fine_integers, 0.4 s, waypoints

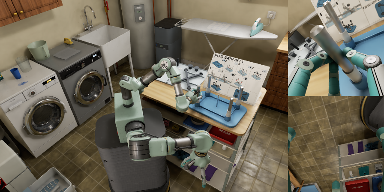R 333 -457 963, 0 0 -100, 0 100 0, 142, tips 0 -82 147, 71 41 147, -71 41 147. L 521 119 987, 67 70 -24, 72 -69 -2, 15, tips 0 22 151, 7 -10 148, -7 -10 149. Base. Camera 68 -1017 1952, 5 78 -63, 99 -13 -9
33340,-45710,96274,-9,-31394,-42,14210,0,-8181,14668,7069,4080,14674,-7069,4080,14674,52051,11946,98686,-19789,-8243,-15336,1466,0,2198,15082,661,-1002,14768,-719,-961,14854,0,0,0

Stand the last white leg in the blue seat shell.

33384,-45703,96265,-10,-31402,-25,14210,0,-8180,14669,7068,4079,14675,-7068,4079,14675,52065,11960,98577,-19815,-8221,-15292,5297,0,4302,14598,2508,-1819,14640,-2561,-1772,14728,-11,10,0
